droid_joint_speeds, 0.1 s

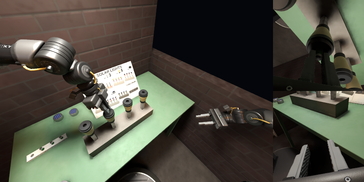R joints 67 73 -109 83 -14 65 -148, 426 -399 98, 7 95 -32, 100 -4 8, 35. L joints 110 35 -101 128 -62 17 -91, 408 135 258, -9 -30 -95, 99 -15 -4, 13. Torso joints 700. Base. Camera 131 -2 661, 70 -1 -71, -2 -100 0

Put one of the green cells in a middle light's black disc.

[0.00, 0.00, 0.00, -0.01, 0.00, 0.01, 0.00, 0.68, -0.05, -0.01, -0.02, 0.00, 0.01, -0.06, -0.02, 1.00, 0.000, 0.000, 0.000, 0.00]
